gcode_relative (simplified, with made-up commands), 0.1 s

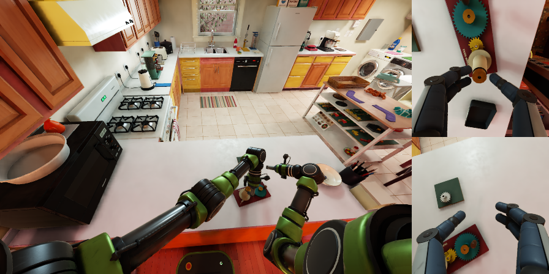R 547 -448 1070, 56 -11 -82, -21 -98 -2, 54, tips 0 -36 146, 12 35 147, -12 35 147. L 445 -261 1041, 0 0 -100, -100 7 0, 31, tips 0 25 146, 12 -23 147, -12 -23 147. Base. Camera 130 7 1808, 69 -5 -72, -6 -100 1

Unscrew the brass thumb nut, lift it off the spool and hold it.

T1 G91 G1 X0.0 Y0.0 Z0.0 A0.0 B0.0 C0.0 S54.7
T2 G91 G1 X0.6 Y-0.1 Z-0.6 A0.0 B0.0 C0.7 S22.5
T2 M100 (thumb) 0.0 -3.0 0.0
T2 M100 (index) 0.0 2.6 0.0
T2 M100 (middle) 0.0 2.6 0.0
